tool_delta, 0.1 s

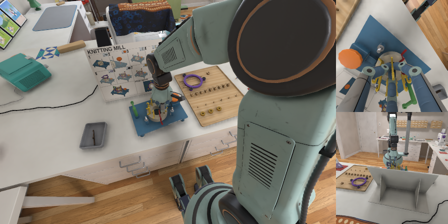R -26 513 368, 0 100 -1, -84 -1 -54, 1, tips 0 -8 147, 9 5 147, -6 4 146. Camera 642, 0 83 55, 100 0 0

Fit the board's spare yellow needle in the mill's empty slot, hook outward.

R500500516500500500499t500505498i495495497m503499499
